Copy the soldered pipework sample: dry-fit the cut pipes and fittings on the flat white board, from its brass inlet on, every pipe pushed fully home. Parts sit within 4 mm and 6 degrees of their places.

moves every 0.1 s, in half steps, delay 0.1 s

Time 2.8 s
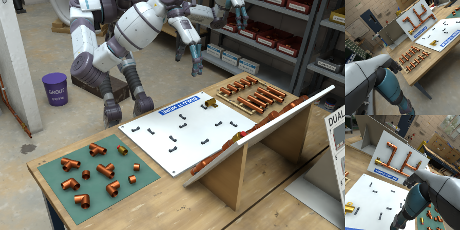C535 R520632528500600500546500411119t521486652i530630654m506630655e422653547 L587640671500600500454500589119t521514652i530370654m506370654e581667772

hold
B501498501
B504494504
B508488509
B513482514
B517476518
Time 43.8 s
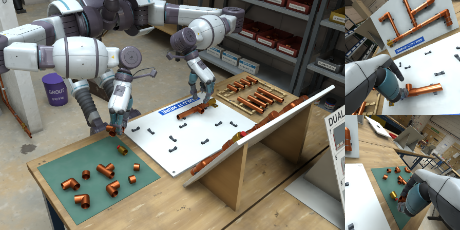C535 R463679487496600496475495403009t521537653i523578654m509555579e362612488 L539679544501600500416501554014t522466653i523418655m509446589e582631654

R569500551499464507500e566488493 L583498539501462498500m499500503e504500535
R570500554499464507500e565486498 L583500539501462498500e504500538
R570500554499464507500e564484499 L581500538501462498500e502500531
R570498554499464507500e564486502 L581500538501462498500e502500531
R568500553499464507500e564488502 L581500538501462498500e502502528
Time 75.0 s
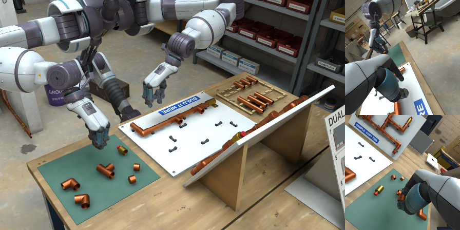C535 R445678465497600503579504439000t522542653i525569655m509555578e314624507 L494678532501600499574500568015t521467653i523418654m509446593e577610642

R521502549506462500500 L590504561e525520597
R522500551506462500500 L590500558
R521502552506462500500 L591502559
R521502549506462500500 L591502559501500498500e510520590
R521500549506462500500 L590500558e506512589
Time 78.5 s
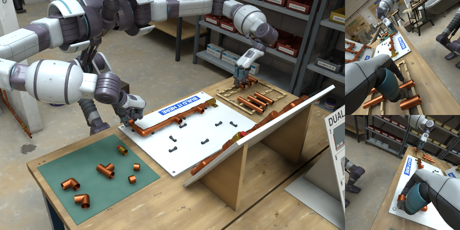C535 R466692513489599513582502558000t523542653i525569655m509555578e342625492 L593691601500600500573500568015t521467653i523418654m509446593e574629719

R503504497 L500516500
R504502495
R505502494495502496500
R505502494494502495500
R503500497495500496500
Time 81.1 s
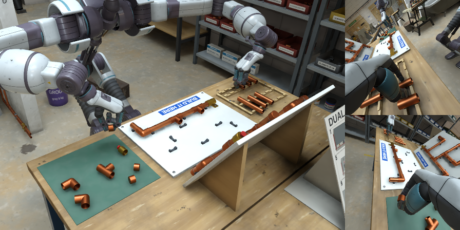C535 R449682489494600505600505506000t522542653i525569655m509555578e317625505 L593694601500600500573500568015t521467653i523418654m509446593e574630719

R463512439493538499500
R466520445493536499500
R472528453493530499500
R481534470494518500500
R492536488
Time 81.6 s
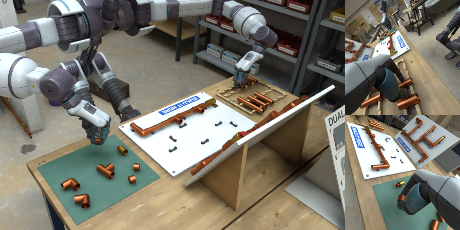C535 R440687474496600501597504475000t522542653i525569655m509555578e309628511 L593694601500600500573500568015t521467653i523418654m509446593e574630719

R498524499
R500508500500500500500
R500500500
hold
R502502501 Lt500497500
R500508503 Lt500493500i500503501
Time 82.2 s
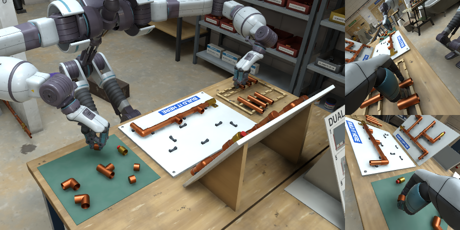C535 R440691474496600501596504474000t522542653i525569655m509555578e308629511 L593694601500600500573500568015t521467653i523418654m509446593e574630719

R499516504
R499518502 Lt500494500i500504500
R500514500 Lt500495500i501506500
R500510500 Lt500499499i500503499
Lt501493498i502509498m500500498
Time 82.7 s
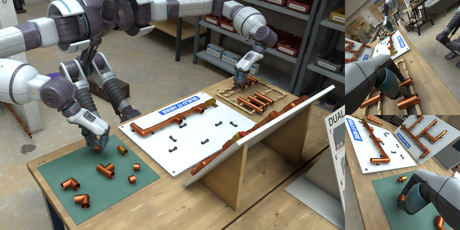C535 R440694474496600501596504474000t522542653i525569655m509555578e308630511 L593694600500600500573500568007t521460654i523421655m508446593e574630719

R500502500t503516495 Lt501486495i502515495m500501496
Lt502481494i503518494
R500502500 Lt502482494m500500496
Lm500500496
Lm500500496
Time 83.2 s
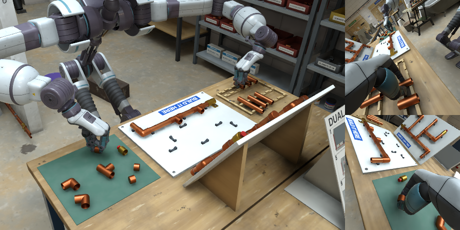C535 R440695474496600501596504474000t522542653i525569655m509555578e308630511 L593694601500600500573500568004t521459653i524423655m509446589e574630719

Lm500500496
Rt501512497i501488496
Rt500504499i500496499 Lm500500496
Rt500499500i500501500
R500502500 Lm500500496
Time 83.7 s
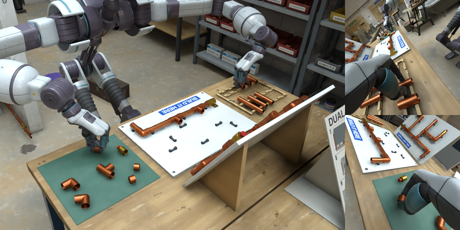C535 R440695474496600501597504474000t522542653i525569655m509555578e308630511 L593694601500600500573500568004t521459653i524423655m509446583e574630719

Ri500502500
Rt500499500i500502500 Lm500499498
Rt501497500i500504500
Rt500493500i499511500m500499503
Rt500490500i498517500m500499505
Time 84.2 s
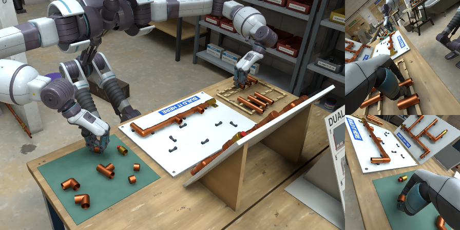C535 R440695474496600501596504474004t523538653i525571654m509555578e308630511 L593694601500600500573500568005t521459653i524423655m509445579e574630719

Rt499490500i497521500m500499510
Rt499494500i497518500
Rt499498500i497513500m500500508
R500498500t500501500i498507500m500500505
R500482500t500501500i499502500
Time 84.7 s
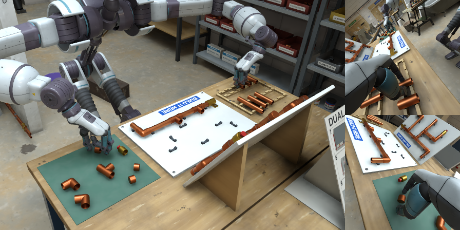C535 R440695474496600501597504474025t521528653i521594654m509554590e308630511 L593694601500600500573500568005t521459653i524423655m509445579e574630719

R501460498500498500500i500496501
R501444498500488500500i501492501
R501440498500478500500i501492500
R503452497500470500500e512484492 Le502500501
R503470497501466498500i500497500
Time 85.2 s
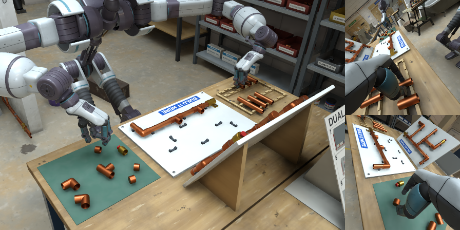C535 R440683474497600500599503485022t521529653i522589655m509554592e308629511 L593694601500600500573500568005t521459653i524423655m509445579e574630719

R504482498503464500500
R504490498503464500500 Lt503482495m500499500
R504492495503464500500
R503494497503464500500
R504494498501462498500
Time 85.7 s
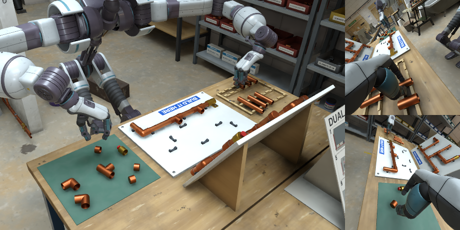C535 R441679473497600500598503518021t521529653i522587655m509554592e313626508 L593694600500600500573500568005t521459653i524423655m509444579e575630719

R503496497501462498500
R503498497500464500500
R504500498502464501500e532488478
R503500500502464501500
R503500497502464501500
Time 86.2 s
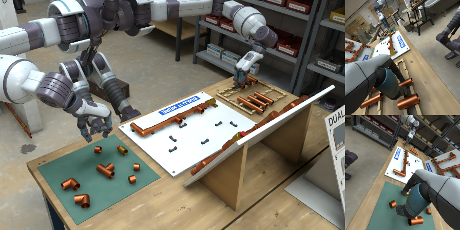C535 R441678473498600500587501550021t521529653i522587655m509554592e320625503 L593694600500600500573500568005t521459653i524423655m509444579e575630719

R503502497502464501500
R504502498501464498500
R504500498501464498500
R501502498500464500500e537492481
R503502497500464500500
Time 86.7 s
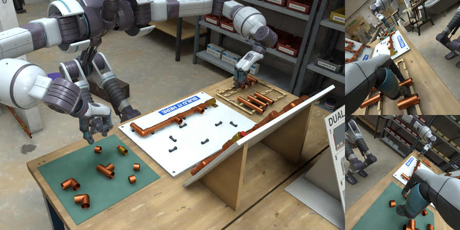C535 R442679472500600500565500576021t521529653i522587655m509554592e328624498 L593694600500600500573500568005t521459653i524423655m509444579e575630719

R504502498500464500500
R504506498500464503500
R503506497499464502500
R503508497500466500500e536492486
R503510500500470500500
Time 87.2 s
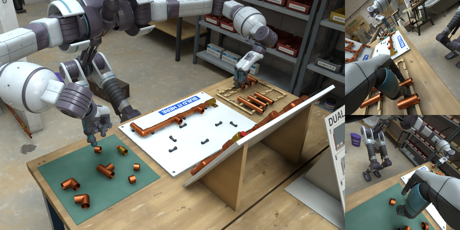C535 R443680472500600500537500593021t521529653i522587655m509554592e338623494 L593694600500600500573500568005t521459653i524423655m509444579e574629719

R503514500500476500500
R500518500499484502500
R500512500500492503500
hold
R500500500500500500500
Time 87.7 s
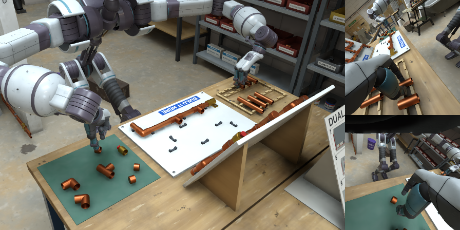C535 R443683472500600500521500598021t521529653i522587655m509554592e343623492 L593694600500600500573500568005t521459653i524423655m509444579e574629719

hold
R499500502
R491502508
R481506516
R483518514
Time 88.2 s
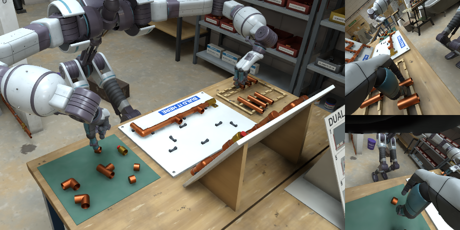C535 R442683473500600500521500598021t521529653i522587655m509554592e343623492 L593694600500600500573500568005t521459653i524423655m509444579e574629719

R491530508 Lt504482494i502516495
R497538503
R499538502
R500534500e500502500
R499528502
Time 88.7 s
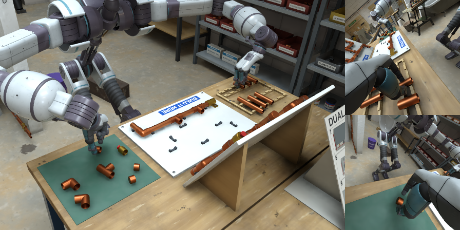C535 R440692475500600500521500598021t521529653i522587655m509554592e340626493 L593694600500600500573500568005t523459653i523423655m509444579e575629719

R500516500
hold
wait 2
Rt500501500i500498500
R500498500t500504500i501495500
Ri501495500 Lt501482495i503517495
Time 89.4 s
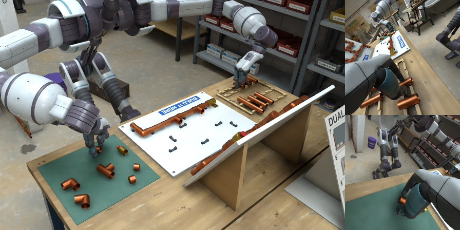C535 R440694475500600500521500598020t521529653i522587655m509554592e340627493 L593694601500600500573500568005t523459653i523423655m509444579e574629719

Rt500504500i501495500
Rt500504500i500495500
Rt500504500i500495500
Rt499504500i500495500
Rt500502499i501497499
